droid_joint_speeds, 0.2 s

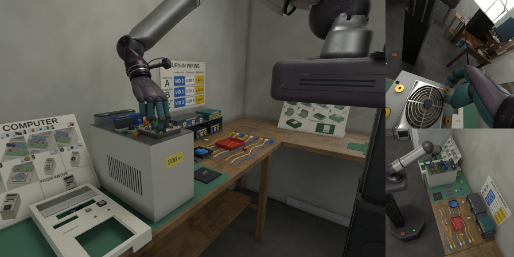R joints -4 62 36 84 -7 69 -131, 409 253 277, 1 -1 -100, -97 22 -1, 23, tips 15 28 124, 24 66 125, 6 66 126, -10 41 61, -21 40 55. Torso joints 893. Base. Camera -26 614 422, 63 -73 -26, -76 -65 0

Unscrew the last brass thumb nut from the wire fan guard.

[0.46, -0.33, 0.00, 0.79, 0.83, -1.42, 0.92, 0.77, 0.000, 0.000, 0.000, 0.000, 0.000, 0.000, 0.000, 0.000, 0.000, 0.000, 0.000, 0.005, 0.000, 0.000, 0.000, 0.000, 0.000, 0.000, 0.00]
